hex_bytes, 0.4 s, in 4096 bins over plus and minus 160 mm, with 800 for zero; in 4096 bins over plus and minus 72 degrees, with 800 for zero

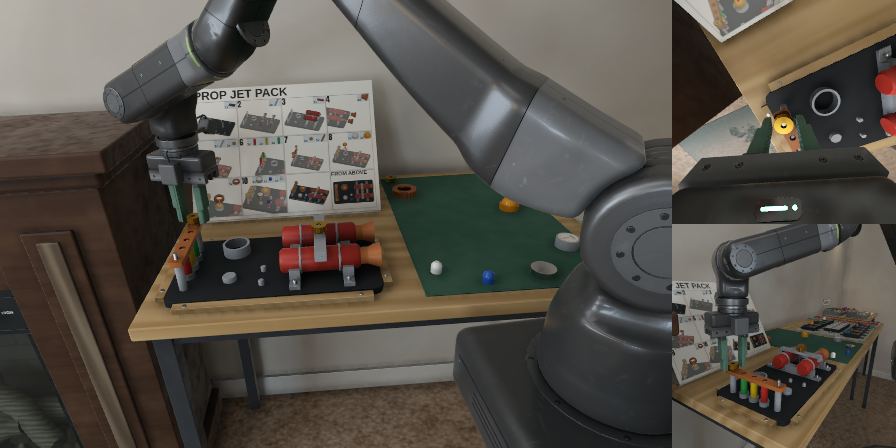R -280 341 730, 0 100 0, 96 0 -28, 34. Camera 1229, -2 45 89, 100 4 0

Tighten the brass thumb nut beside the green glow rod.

7FE7FA8037FB800300B10
